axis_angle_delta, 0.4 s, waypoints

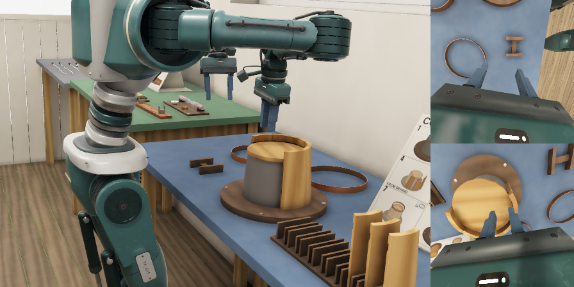R 388 -91 1004, 0 8 -100, 4 100 8, 27. L 401 220 1022, -4 -25 -97, -98 22 -1, 61. Base. Camera -355 -1211 1330, 45 85 -28, 89 -45 4

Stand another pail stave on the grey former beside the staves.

right position: -3.3 -15.6 0.0; rotation: -0.57 0.08 -0.82 4.9; gripper: 3.0
left position: 0.0 -0.1 0.0; rotation: 0.99 -0.15 -0.03 0.1
